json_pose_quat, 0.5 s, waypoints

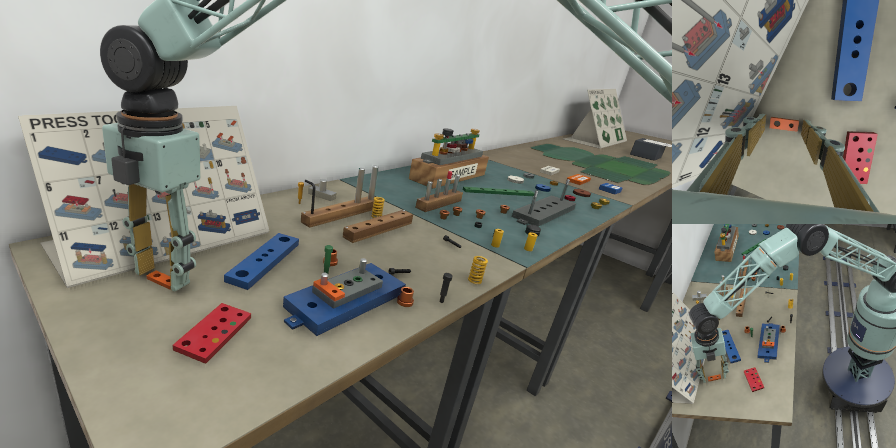R 977 124 880, 0 0 -100, -100 9 0, 72. Base. Camera 491 623 1292, 31 -85 -42, -92 -38 10
{"arm": {"position": [0.977, 0.124, 0.880], "rotation": [0.000, 0.673, -0.739, 0.000], "gripper": 0.072}, "base": [0.000, 0.000, 0.000]}

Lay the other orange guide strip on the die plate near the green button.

{"arm": {"position": [0.977, 0.124, 0.877], "rotation": [-0.001, 0.670, -0.742, 0.002], "gripper": 0.045}}
